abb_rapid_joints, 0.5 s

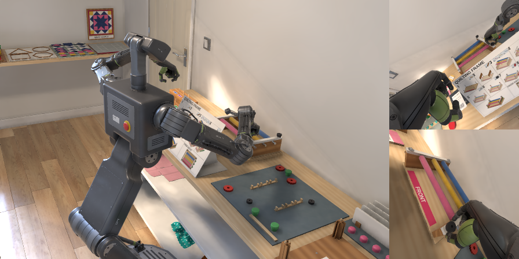R joints 56 27 -52 82 41 -70 25, 612 -126 929, 0 0 -100, 96 30 0, 18, tips 15 24 125, 15 70 125, 6 44 73, -10 41 65, -22 41 58. L joints 83 73 -49 126 86 -89 37, 400 269 1167, 0 -1 -100, -96 27 0, 16, tips 17 -26 107, 17 -69 108, 6 -44 74, -10 -40 66, -22 -39 60. Torso joints 461. Base. Camera -839 -1244 1857, 62 65 -44, 74 -67 6
T_ROB_R: MoveAbsJ [55.7,26.7,-51.8,82.4,41.3,-70.0,24.7], vmax, fine, tool0;
T_ROB_R: g_MoveTo 18.1;
T_ROB_R: Set_thumb [15.0,23.8,124.5];
T_ROB_R: Set_index [15.1,70.0,125.3];
T_ROB_R: Set_middle [6.3,43.8,73.4];
T_ROB_R: Set_ring [-9.8,40.9,64.6];
T_ROB_R: Set_little [-22.0,40.8,57.8];
T_ROB_L: MoveAbsJ [83.0,72.7,-49.0,126.3,86.5,-88.9,36.6], vmax, fine, tool0;
T_ROB_L: g_MoveTo 15.6;
T_ROB_L: Set_thumb [16.8,-25.8,106.6];
T_ROB_L: Set_index [16.9,-68.9,108.1];
T_ROB_L: Set_middle [6.4,-43.8,73.8];
T_ROB_L: Set_ring [-9.9,-40.3,66.0];
T_ROB_L: Set_little [-21.6,-39.1,59.9];
Set_torso [460.6];
Set_base [0.0,0.0,0.0];

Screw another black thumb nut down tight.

T_ROB_R: MoveAbsJ [58.5,28.1,-50.6,76.6,60.0,-66.4,-5.3], vmax, fine, tool0;
T_ROB_R: Set_thumb [15.0,23.7,125.1];
T_ROB_R: Set_index [15.0,69.0,124.8];
T_ROB_R: Set_middle [6.3,43.8,74.4];
T_ROB_R: Set_ring [-9.8,39.9,65.6];
T_ROB_R: Set_little [-21.0,38.8,59.8];
T_ROB_L: Set_thumb [16.7,-25.8,106.6];
T_ROB_L: Set_index [17.0,-68.6,108.2];
T_ROB_L: Set_middle [6.5,-43.9,73.9];
T_ROB_L: Set_ring [-10.0,-39.7,65.7];
T_ROB_L: Set_little [-20.6,-39.1,59.4];
